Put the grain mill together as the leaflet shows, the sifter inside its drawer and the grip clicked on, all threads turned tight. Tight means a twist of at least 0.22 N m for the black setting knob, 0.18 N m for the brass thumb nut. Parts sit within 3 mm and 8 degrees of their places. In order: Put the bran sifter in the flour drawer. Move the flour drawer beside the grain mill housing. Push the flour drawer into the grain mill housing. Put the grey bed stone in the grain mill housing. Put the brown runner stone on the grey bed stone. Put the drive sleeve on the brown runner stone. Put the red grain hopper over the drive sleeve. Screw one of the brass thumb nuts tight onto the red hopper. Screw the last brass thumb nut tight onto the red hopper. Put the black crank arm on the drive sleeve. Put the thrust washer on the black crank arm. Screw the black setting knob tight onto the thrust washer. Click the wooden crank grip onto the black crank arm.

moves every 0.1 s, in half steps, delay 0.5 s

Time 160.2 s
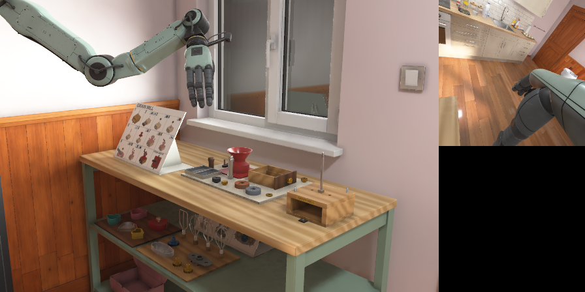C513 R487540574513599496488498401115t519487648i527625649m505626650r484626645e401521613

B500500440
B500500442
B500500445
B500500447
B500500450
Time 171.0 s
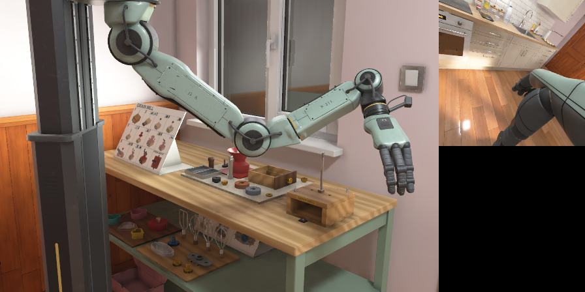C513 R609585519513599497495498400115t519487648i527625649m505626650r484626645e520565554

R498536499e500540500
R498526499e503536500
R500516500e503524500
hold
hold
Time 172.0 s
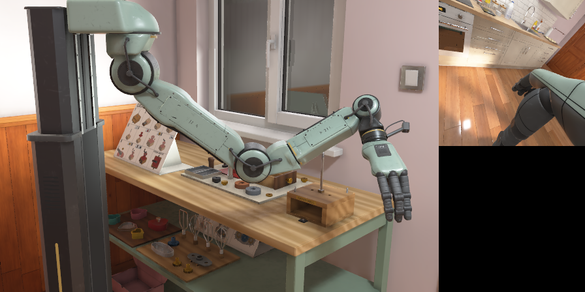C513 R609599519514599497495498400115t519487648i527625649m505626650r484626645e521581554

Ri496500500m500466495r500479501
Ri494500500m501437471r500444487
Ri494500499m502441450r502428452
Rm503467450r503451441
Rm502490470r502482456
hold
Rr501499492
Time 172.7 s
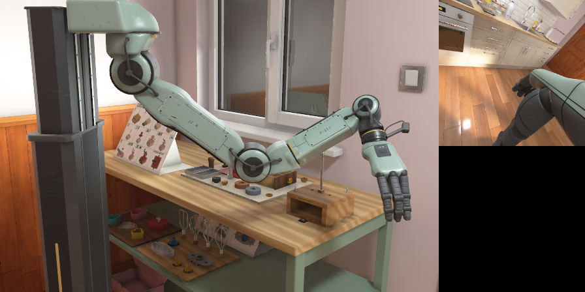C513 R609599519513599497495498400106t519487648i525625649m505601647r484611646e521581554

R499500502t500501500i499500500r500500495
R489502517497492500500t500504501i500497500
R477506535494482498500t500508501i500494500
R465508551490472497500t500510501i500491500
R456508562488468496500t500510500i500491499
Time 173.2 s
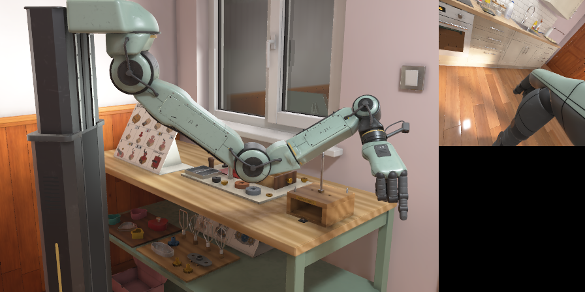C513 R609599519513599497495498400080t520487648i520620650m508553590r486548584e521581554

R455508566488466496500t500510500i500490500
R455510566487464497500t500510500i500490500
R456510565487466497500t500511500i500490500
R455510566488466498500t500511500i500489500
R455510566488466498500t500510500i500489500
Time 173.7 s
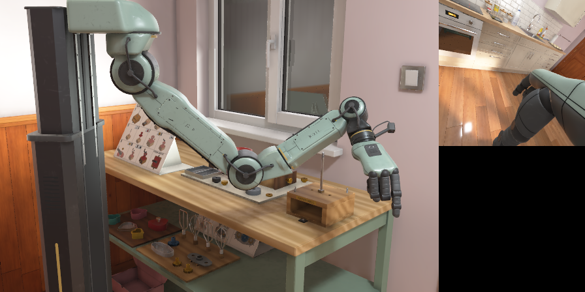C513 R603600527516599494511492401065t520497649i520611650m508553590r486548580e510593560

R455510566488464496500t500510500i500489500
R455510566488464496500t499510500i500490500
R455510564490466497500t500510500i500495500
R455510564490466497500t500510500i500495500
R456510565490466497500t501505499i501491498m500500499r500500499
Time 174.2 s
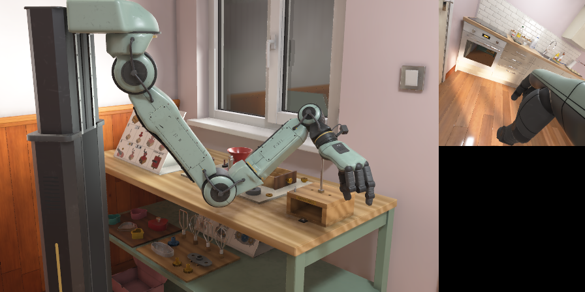C513 R591602545522597488542479412040t520514649i520594650m508553590r486548580e491606566

R456510565488466498500t500499500i500499500r500501500
R456510565488464498500t500501500i500501500
R456512565490464497500t500505499i500497499
R455512564490466497500t501518496i502483496m500500497r500500497
R455510564488466496500t500501500i500501500m500500501r500499500
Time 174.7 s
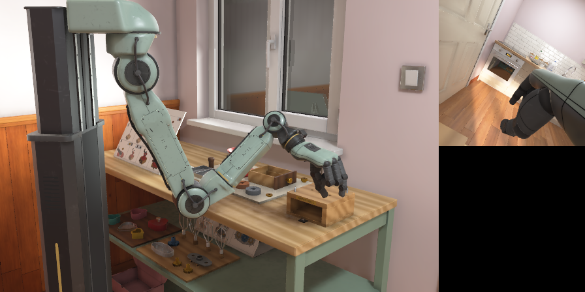C513 R577605565532594486570467436017t520530649i520580650m508552590r486548580e471615567

R456510565488464496500t500504500i500499500m499500500r500500499
R456510565490464497500t499492502i498510502m500500502r500500502
R455510564490464497500
R455510564490464497500m500500501
R456510565490464497500
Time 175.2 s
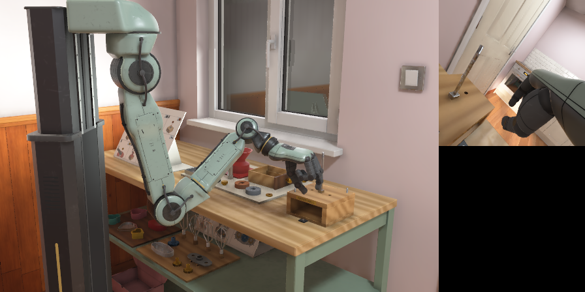C513 R566607581538591486584459464003t520539647i522570647m508552588r486549578e453619564

R456510565488464498500
R457510563488466498500
R456510565490464497500
R456512565490464497500
R457510563490464497500
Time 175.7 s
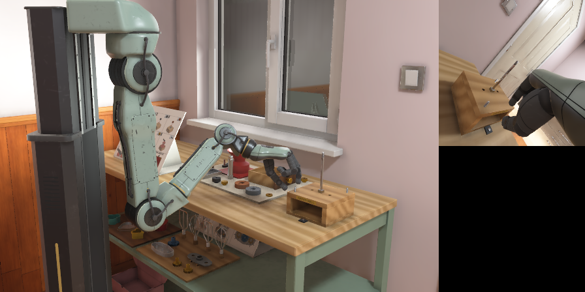C513 R553609599546588490588453499015t519532648i520580650m508553590r486549580e441620557

R457510563488464498500
R456510565488464498500
R456510565488464498500
R456512565490464500500
R457512563491464498500
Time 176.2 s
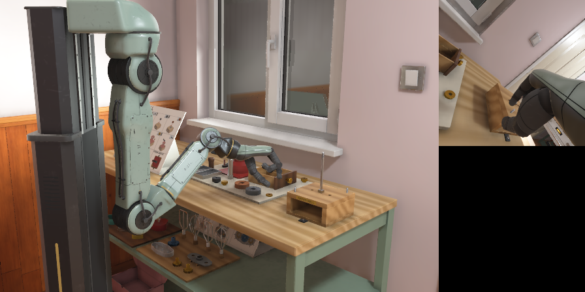C513 R539612619553585496580452537016t519532649i520580650m508553590r486549580e435620551

R457510563490464497500
R456510565488464498500
R458510566488464498500
R459510564488464498500
R459508564488464498500
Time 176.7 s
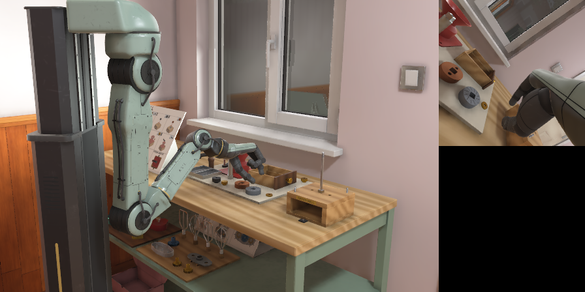C513 R527614637555583505561456566016t519532649i520580650m508553590r486549580e435620550

R456508565488464498500
R459508564490464497500
R459510564488464498500
R459510564488464498500
R458510566488464498500
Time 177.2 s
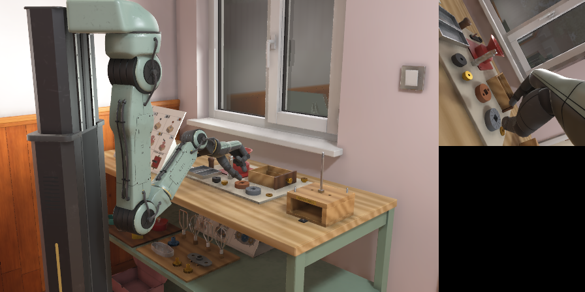C513 R515617654555583513533464587016t519532649i520580650m508553590r486549580e438620554

R459508564488464498500
R458508566488464498500
R458508566488464498500
R458508566488464498500
R459508564488466498500
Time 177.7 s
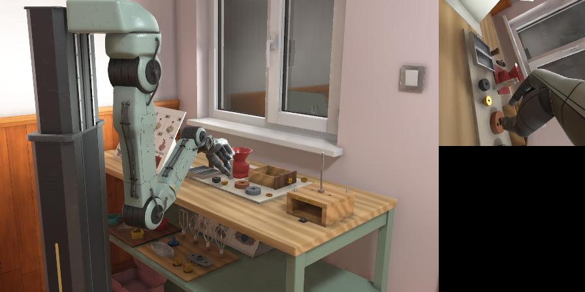C513 R503619670553582521504473596016t519532649i520580650m508553590r486549580e443620563

R459508564488466498500
R459506564487464497500
R459506564487464497500
R463506560490468500500
R467506551490472500500
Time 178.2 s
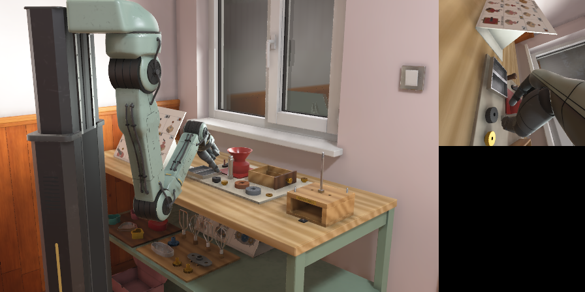C513 R490622690547584528468486594016t519531649i520580650m508553590r486549580e449618577

R474504538493478499500
R483502528496484499500
R492500514497492500500
hold
R500500500
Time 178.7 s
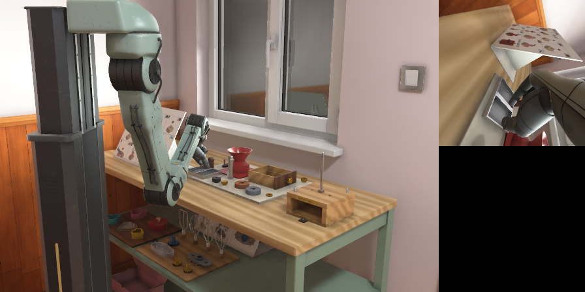C513 R479624705541586532442497582016t519532649i520580650m508553590r486549580e453612594

hold
R502504501
R508520506
R517538514
R519542515
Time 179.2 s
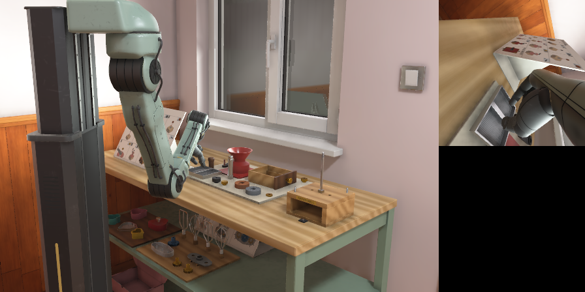C513 R476624711538587532435500576016t519532649i520580650m508553590r486549580e454610599

R516534512
R509518507
R503504502
R500502500
hold
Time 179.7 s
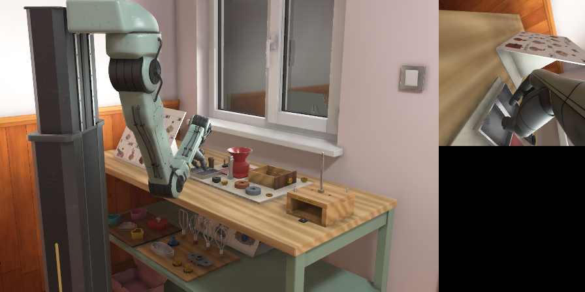C513 R479631713538587532435500576016t519532649i520580650m508553590r486549580e455610599

Rt501502500
Rt500505500i500497500
hold
Rt500505500
Rt500504500i500496500
Rt500504500
Rt500504500i500495500
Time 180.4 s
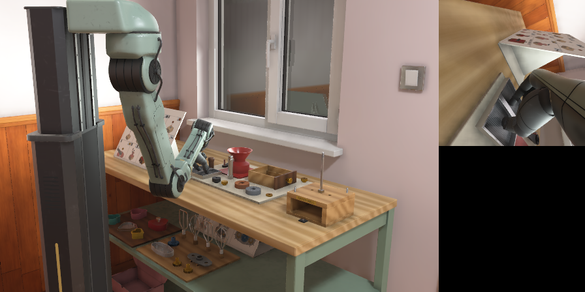C513 R480633714538587533435500576015t519532649i520580650m508553590r486549580e455610599

Rt500504500i501495500
Rt500504500i501494500
Rt500499500i501494500
Ri501493500
Ri501493500
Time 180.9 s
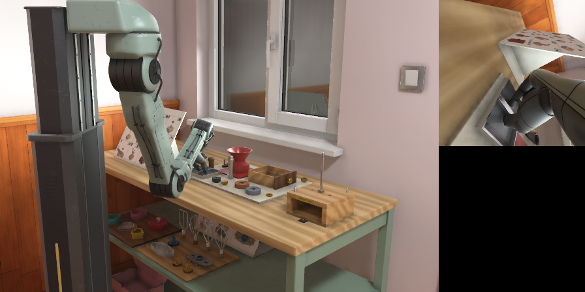C513 R480633714538587533435500576006t519540649i520577650m508552590r486549580e455610599

Ri501491499
Rt500501500
Rt501512497i502486495m500500498r500500498
Rt502524492i504476490m500499496r500500496
Rt504533486i506469484
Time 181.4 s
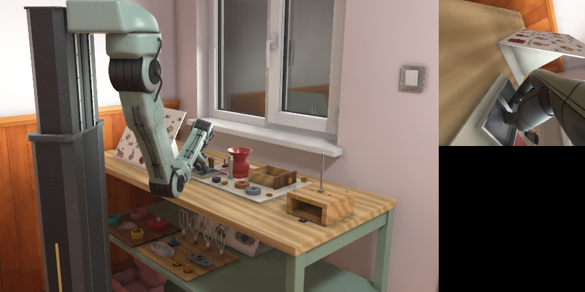C513 R480633714538586533435500576002t519540649i521572651m508552590r486549580e455610599

Rm500500496r500500496
Rt504532487i506469485m500500496r500500497
Rm500500496r500500497
Rm500500496r500501497
R498502499
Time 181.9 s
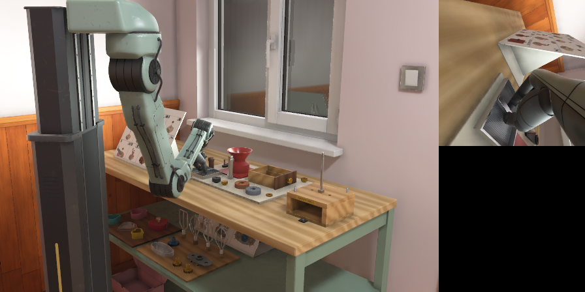C513 R480633714538586533435500576000t520541649i522566651m508552586r486549577e455610599

R498488496m500500496r500501497
R499470489500498500500
R497452465t503529488i505470486m500501497r500501497
R494446437500496503500t504524491i504475489m500501498r500501497
R496446418500496503500t505527490i504473488m500501498r500501498
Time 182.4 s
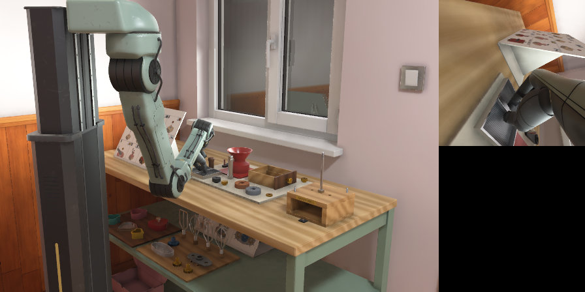C513 R480633714538586533435500576000t520542648i522566650m508552581r486549572e455610599

R507446411499496502500t507529488i504470485m500501499r500501499
R519448412t507531487i504468484
R530452414498498499500
R545454418498498499500t508531487i505469485
R558458424498498499500
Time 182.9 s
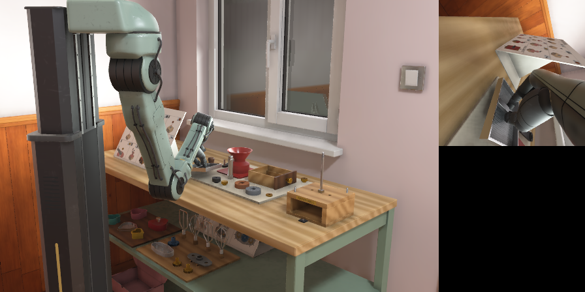C513 R479622704536587535433498574000t517543648i524567651m508553576r486551568e455612593

R574462433
R585468445498500499500
R594474459
R600482474498500499500
R604494491
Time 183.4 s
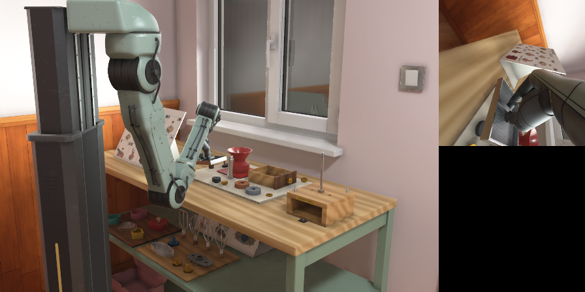C513 R487609681536586536431498572000t517543648i522566651m508554576r486552567e459614585

R603506505
R599516523500500500500
R595524535
R588532540
R583538543t509531487
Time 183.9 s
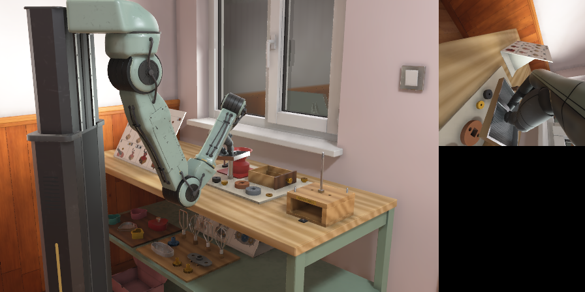C513 R512602669536586537430499571000t518543648i522566650m508554576r486552567e473610587

R573536540498502499500
R561534536
R541532525
R524530514
R511516506
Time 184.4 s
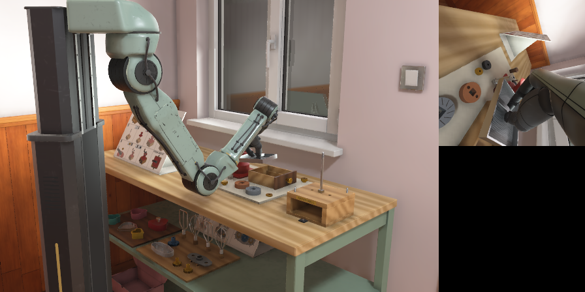C513 R538609678535586536430498571000t518543648i522566650m508554576r486552567e487601593

R502504501500500497500
hold
hold
R499504502503504502500
R499506502508508506500
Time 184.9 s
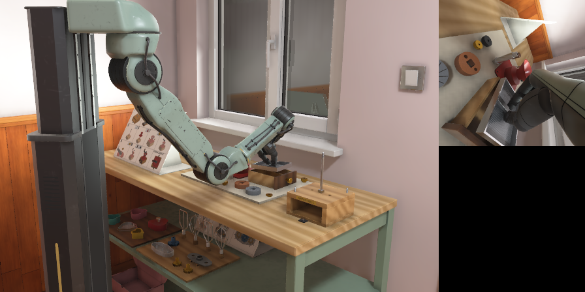C513 R551618685535587535430499571000t519542648i522566650m508554576r486552567e492597597

R500506500508508506500
R500504500506506505500
R498504499503504502500
hold
hold
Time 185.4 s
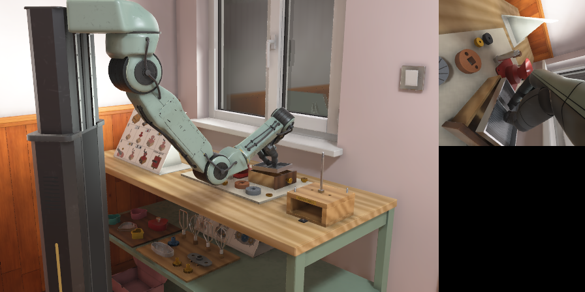C513 R550619685535586536432498573000t520542648i522566650m508554576r486552567e491598596

R500498500
hold
R500502500
R500506500500498500500
R500508500t508532486i506470486
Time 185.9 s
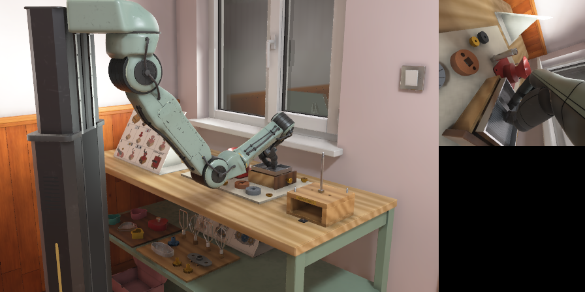C513 R550620685534586538435493575000t520542648i522566650m508554576r486552567e490599595

R501508498
R501510498
R500510500
R500508500
R500510500
R500510500
R500510500
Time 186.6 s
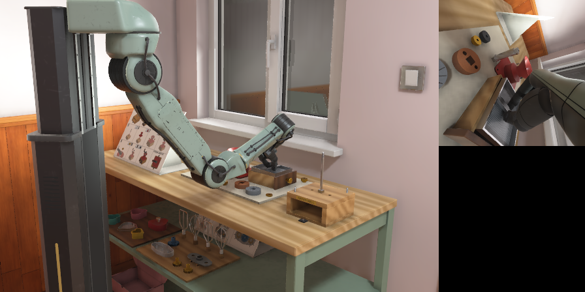C513 R551622685534586538434493575000t520543648i522567651m508554576r486552567e490599594

R500500500 B500500500
hold
hold
hold
hold
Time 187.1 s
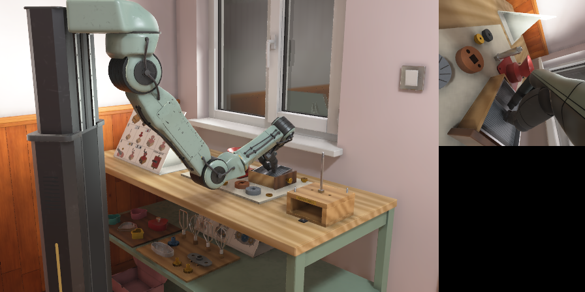C513 R551624685534586538434493575000t520543648i522567651m508554576r486552567e489600594

hold
hold
R500498500499498502500
R501496498499496502500
R500496497499494502500
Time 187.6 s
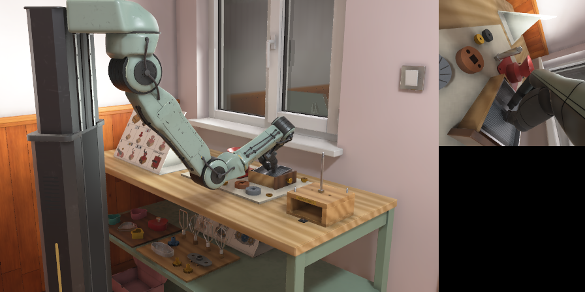C513 R551623685534586538434493575000t521543648i522567651m508554576r486552567e489600594

R500498497t505531487
hold
R500500500499500502500
R500500500498500503500
R502500501496500505500
R502502501495500506500
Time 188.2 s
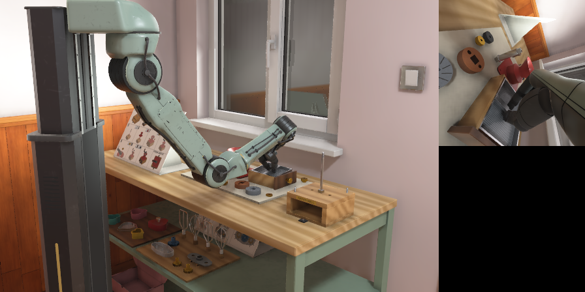C513 R551623685532587538432493573000t521543648i522567651m508554576r486552567e491598595

R502502501492500507500
R502502501492500507500
R502502501495500506500
R502502501495500506500
R502504501495500506500
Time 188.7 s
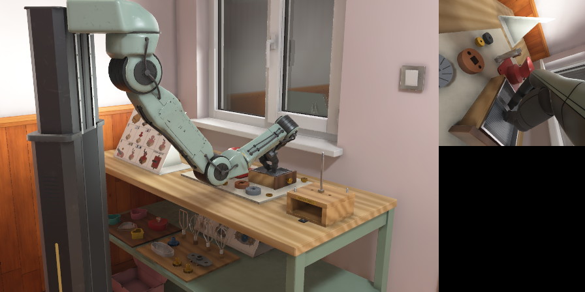C513 R551624685529589536432492573000t520543648i522567651m508554576r486552567e493597596

R502504501492500507500
R502502501493500505500
R502502501496500505500
R500504500498500503500
hold
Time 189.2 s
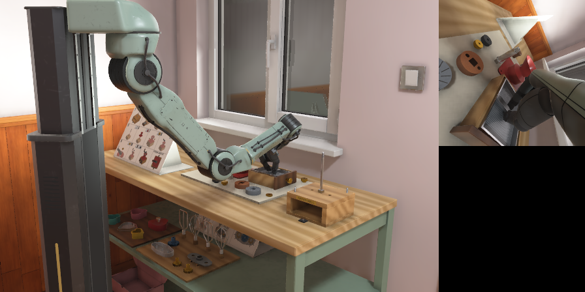C513 R551625685523592531432493573000t520543648i522567651m508554576r486552567e496593599

hold
hold
Rt503518494i503482493
Rt500502500i500498500
Rt500499500i500501500
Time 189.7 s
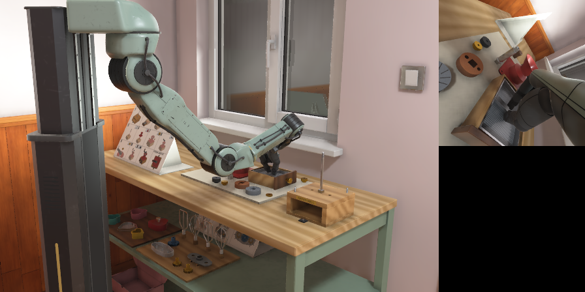C513 R551626685520594527432493573000t520543648i522567651m508554576r486552567e497591600

hold
Rt500500499i500500499
Rt500500499i500500499
Rt500496499i499504499
Rt500492500i499510499m500498504r500498505
Rt500491501i499511500m500499505r500499506
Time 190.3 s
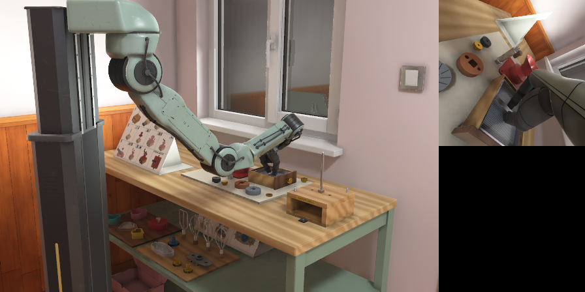C513 R551626685520594527432493573002t520541649i521569651m508554576r486552567e497591600

Rt500495501i499506500m500499509r500499506
Rt500500501m500500505r500499506
Ri500499500m500500503r500499506
Rm500500503r500499505
Ri500499500
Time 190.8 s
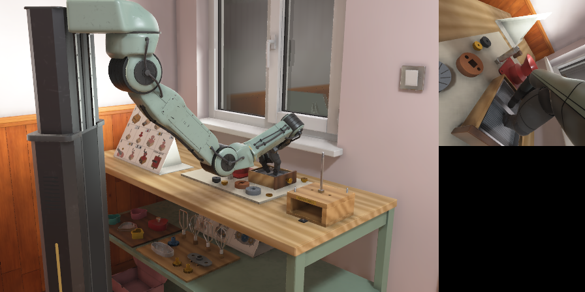C513 R551626685520594527432493573012t520534648i521578650m508552579r486550571e497591600

Rt500501499m500500503
Rm500500503
hold
R500492500m500501502
R500476500t500499500
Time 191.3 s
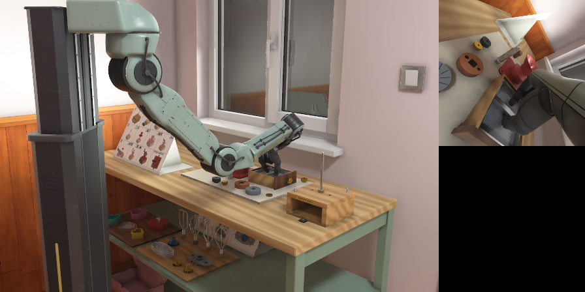C513 R551626685520594527432493573012t520534649i520579650m508552587r486549580e497591600

R500462500
R500454500
R500460500
R500480500
hold
hold
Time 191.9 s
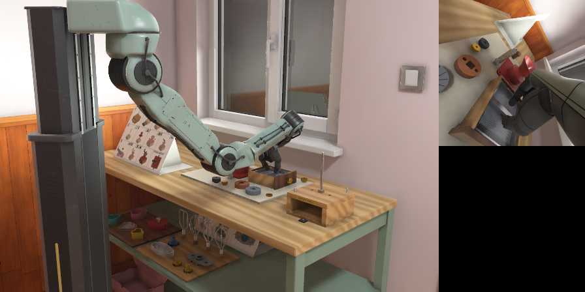C513 R551620685520594527432493573013t520533648i520579650m508553590r486549580e498590601

hold
Rt500496501i500505501m499500503
Rt499483503i500517502m498504523r500498513
Rt500467502i502533501m497529549r499506540
Rt500462498i503534499m498557551r497547562
Rt501471496i506526497m499565532r498569550
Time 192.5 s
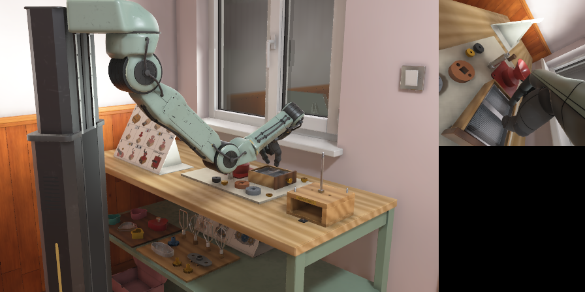C513 R551616685520594527432493573013t520533648i520579650m508553590r486549580e499589601

Ri505513497m500538510r499557522
Rm500519501r500535501
Rm500508500r500517497
Rr500510498
hold
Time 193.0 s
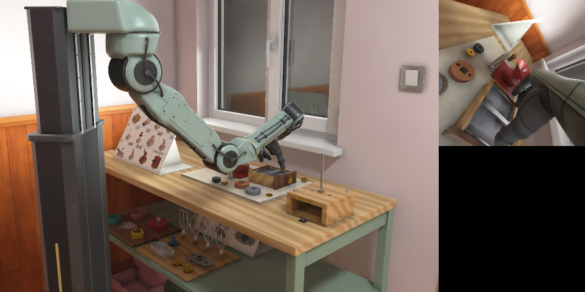C513 R551616685520594527432493573101t519493649i524620651m505606649r484590645e499589601

hold
R506506479498500509500t500507502i500501500m500498500r500498500
R514512460493502518500t500510502i500497500m500495500r500494500
R517514462490504525500t500508501i500494500m500492500r500491500
R514512473488504528500t499504500m500490500r500490500
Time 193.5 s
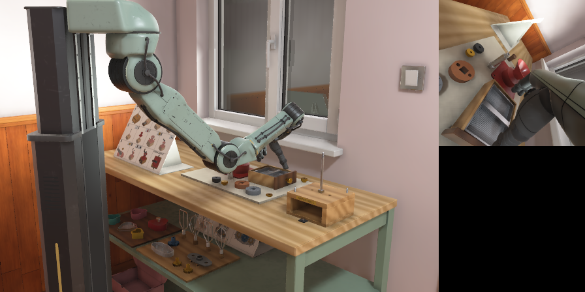C513 R551616685520594527432493573115t520487647i527621650m505626650r484626645e499589601

R509508482489502527500t499503499m500496499r500495500
R507504491490502523500t500503500i500498500m500496500r500497500
R507502495492502517500t500507501i500497500m500499500
R504502495494502513500t500501500i500501499m500498500
Ri500502500r500499500
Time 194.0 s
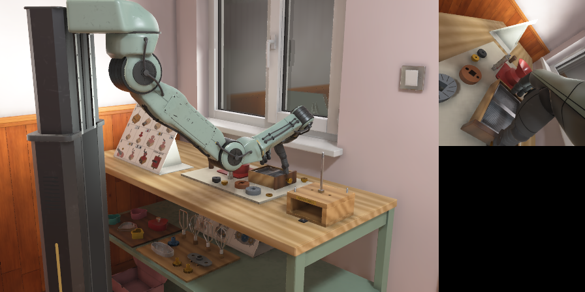C513 R554619678503598520436487575100t520497649i527615651m505617650r484617645e505584600

Rt500507500i500497500m500497500
Rt500499500i500498500m500499500
hold
R502502501
R502520501
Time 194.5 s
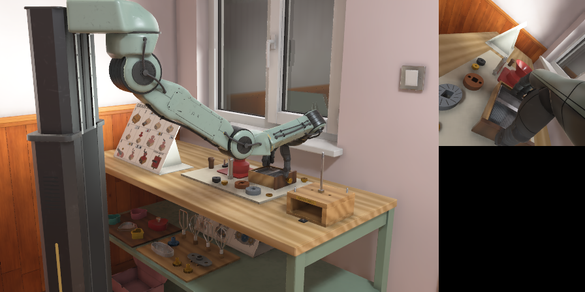C513 R554620676489598514439482577094t519501649i527615650m505614650r484614645e511577602

R500538500
R498542499
R500532500
R500518500
hold
